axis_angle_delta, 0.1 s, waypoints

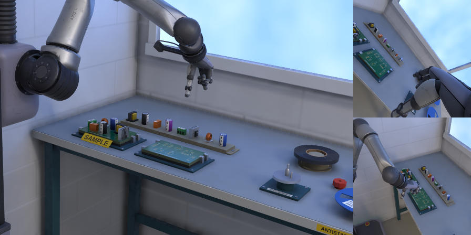R 357 -418 287, 0 0 -100, 100 0 0, 61, tips 13 -11 103, 13 89 104, 5 37 63, -9 34 56. Base. Camera -1005 -1188 715, 81 49 -31, 54 -84 6

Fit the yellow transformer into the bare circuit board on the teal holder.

position: -0.1 0.0 0.0; gripper: 6.1; thumb: 0.0 0.0 0.0; index: 0.1 0.0 0.0; middle: 0.0 0.0 0.0; ring: 0.0 0.0 0.0
base: -0.9 -2.0 8.2
